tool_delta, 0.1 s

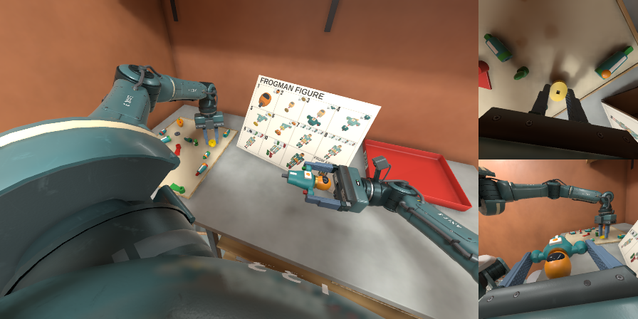R 180 368 303, -98 -4 20, 20 -1 98, 102. L -118 493 627, 2 99 -14, 99 0 16, 31. Base. Head 47 44. Camera 526, 0 69 72, 100 0 0

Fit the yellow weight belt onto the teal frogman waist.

R500500500500500500490 L480506472492497504469 B500500500
